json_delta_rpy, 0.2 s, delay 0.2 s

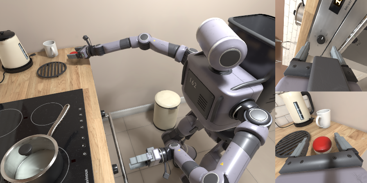R 703 -638 971, 81 -53 -24, -54 -84 1, 87. L 517 154 808, 100 -1 -1, -1 -25 -97, 75. Camera 615 562 1593, -22 -72 -65, -96 29 0

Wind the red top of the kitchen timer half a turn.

{"right": {"position": {"x": -0.5, "y": -0.2, "z": 1.3}, "rotation": {"roll": -0.2, "pitch": -0.5, "yaw": 7.4}}}
